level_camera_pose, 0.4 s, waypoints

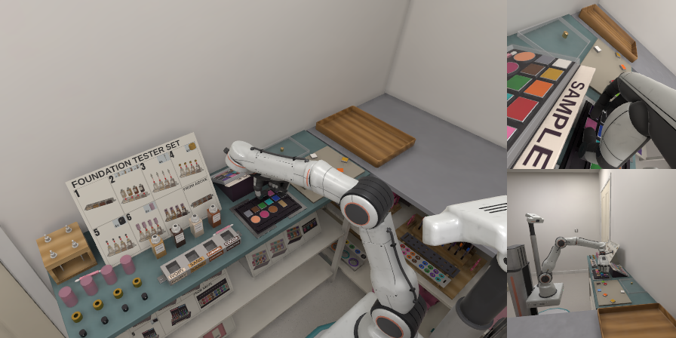R 66 917 910, 2 100 -1, 81 -1 58, 9, tips 24 45 154, 25 87 156, 9 63 89, -14 60 80, -31 59 73. Base. Camera 930, 0 66 75, 100 0 0
R516729477502600499581499558009t500500500i500500500m500500500r500500500l500500500 B500500500

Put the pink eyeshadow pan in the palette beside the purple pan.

R519725478502600499583499555012t500499500i499503501l501500501
